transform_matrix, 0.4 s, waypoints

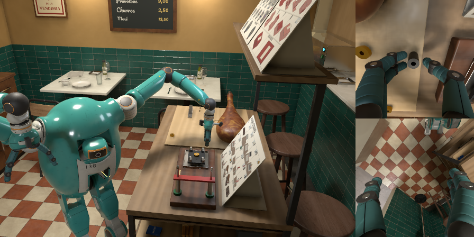R 301 -321 1194, 0 0 -100, 0 100 0, 126, tips 0 -75 146, 12 74 147, -12 74 147. L 261 638 922, 0 0 -100, 64 -77 1, 30, tips 0 24 146, 12 -22 147, -12 -23 147. Base. Camera 1229 -524 1767, -66 62 -42, 68 73 1
right matrix: -1.000 -0.001 0.001 0.301 -0.001 1.000 -0.003 -0.321 -0.001 -0.003 -1.000 1.194; gripper: 0.126; thumb: 0.000 -0.075 0.146; index: 0.012 0.074 0.147; middle: -0.012 0.074 0.147
left matrix: 0.766 0.643 0.004 0.261 0.643 -0.766 -0.005 0.638 0.000 0.006 -1.000 0.922; gripper: 0.030; thumb: 0.000 0.024 0.146; index: 0.012 -0.022 0.147; middle: -0.012 -0.023 0.147
base: 0.000 0.000 0.000

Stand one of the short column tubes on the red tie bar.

right matrix: -1.000 -0.001 0.004 0.301 -0.001 1.000 -0.003 -0.321 -0.004 -0.003 -1.000 1.194
left matrix: 0.766 0.643 0.010 0.261 0.643 -0.766 -0.008 0.638 0.003 0.012 -1.000 0.922; gripper: 0.014; thumb: 0.000 0.016 0.146; index: 0.012 -0.013 0.147; middle: -0.012 -0.014 0.147
